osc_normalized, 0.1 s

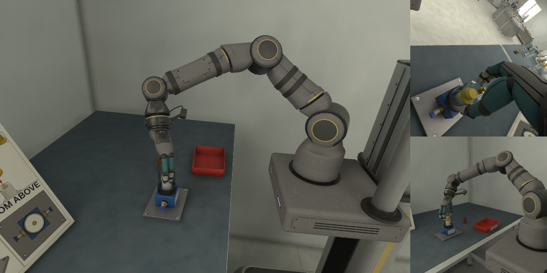R 490 127 961, 1 0 -100, -35 94 -1, 53, tips 13 6 105, 18 72 106, 4 72 105. Base. Camera 362 699 1371, 5 -89 -46, -100 -8 5

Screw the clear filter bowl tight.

[0.000, 0.000, -0.002, 0.005, -0.003, 0.121, 0.18, 0.000, 0.015, 0.000, 0.000, -0.015, 0.000, 0.000, -0.015, 0.000, 0.000, 0.000, 0.000]
